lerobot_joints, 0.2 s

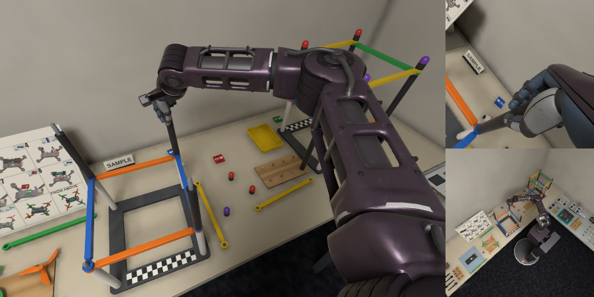R joints 97 32 -98 87 71 -59 46, 606 -69 1102, -3 0 -100, 96 28 -3, 10, tips 15 25 104, 19 44 104, 5 52 105, -8 36 46, -18 32 45. Torso joints 759. Base. Head -23 47. Camera 124 -33 1480, 63 -26 -73, -39 -92 0
{"j1.pos": 96.6, "j2.pos": 32.1, "j3.pos": -97.8, "j4.pos": 86.9, "j5.pos": 71.4, "j6.pos": -59.0, "j7.pos": 46.1, "grip.pos": 13, "thumb_x.pos": 15.0, "thumb_y.pos": 25.2, "thumb_z.pos": 103.8, "index_x.pos": 18.5, "index_y.pos": 43.7, "index_z.pos": 104.2, "middle_x.pos": 5.2, "middle_y.pos": 52.3, "middle_z.pos": 105.0, "ring_x.pos": -8.2, "ring_y.pos": 36.4, "ring_z.pos": 46.4, "little_x.pos": -18.0, "little_y.pos": 32.0, "little_z.pos": 45.1, "t1.pos": 759.0, "forward.pos": 0.0, "left.pos": 0.0, "turn_left.pos": 0.0, "pan.pos": -22.8, "tilt.pos": 47.1}

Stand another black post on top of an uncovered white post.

{"j1.pos": 96.6, "j2.pos": 31.9, "j3.pos": -97.7, "j4.pos": 86.7, "j5.pos": 71.5, "j6.pos": -59.2, "j7.pos": 46.0, "grip.pos": 33, "thumb_x.pos": 14.0, "thumb_y.pos": 15.2, "thumb_z.pos": 103.8, "index_x.pos": 18.5, "index_y.pos": 60.7, "index_z.pos": 105.2, "middle_x.pos": 5.2, "middle_y.pos": 63.3, "middle_z.pos": 105.0, "ring_x.pos": -8.2, "ring_y.pos": 35.5, "ring_z.pos": 48.4, "little_x.pos": -17.7, "little_y.pos": 32.0, "little_z.pos": 45.3, "t1.pos": 759.0, "forward.pos": 0.0, "left.pos": 0.1, "turn_left.pos": 0.0, "pan.pos": -22.8, "tilt.pos": 47.2}
